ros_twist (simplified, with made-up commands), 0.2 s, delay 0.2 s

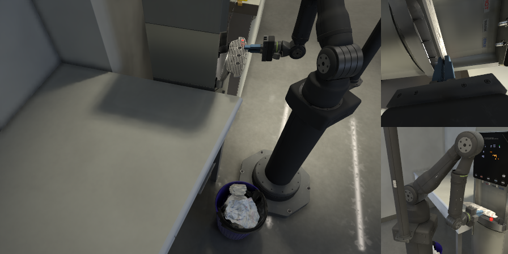R 114 -380 119, 76 -64 -12, 9 -8 99, 4. Camera 864 397 879, -30 -53 -79, -87 50 0

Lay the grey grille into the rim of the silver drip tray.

twist: {linear: {x: -0.004, y: 0.001, z: 0.001}, angular: {x: 0.02, y: 0.00, z: -0.02}}
gripper: {position: 0.002}
